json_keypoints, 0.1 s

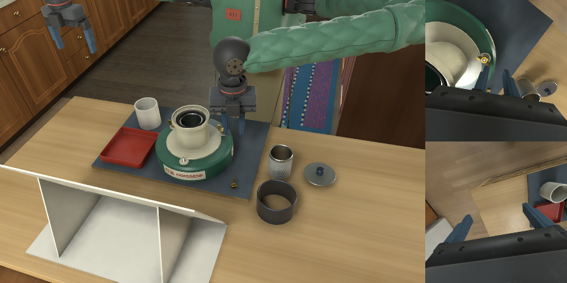R 652 -387 225, 0 0 -100, 0 100 0, 110. L 749 136 98, 0 0 -100, -29 96 0, 29. Camera 1367 336 663, -67 -29 -68, -34 94 -6
{"right": {"points": [652.5, -386.9, 344.8, 652.4, -451.8, 224.7, 652.3, -321.8, 224.8]}, "left": {"points": [749.1, 135.8, 218.1, 742.4, 159.2, 98.0, 756.5, 112.1, 98.2]}}

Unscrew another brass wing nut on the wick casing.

{"right": {"points": [652.8, -386.4, 344.5, 652.7, -451.4, 224.5, 652.7, -321.4, 224.5]}, "left": {"points": [731.7, 135.9, 217.7, 725.1, 159.3, 97.7, 739.2, 112.4, 97.8]}}
